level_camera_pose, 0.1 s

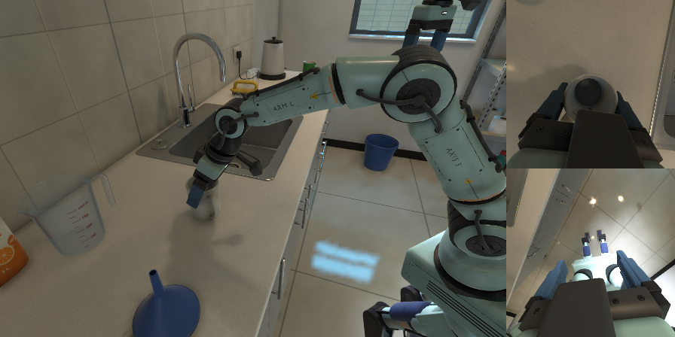R 440 155 756, 0 100 0, 90 0 43, 94. L -124 411 521, -40 91 14, 33 0 94, 83. Camera 481, 0 55 83, 100 0 0
R610539439500600500590500543094 L469603380460591514533500594083

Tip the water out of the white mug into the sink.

L470601382460591515536500593068
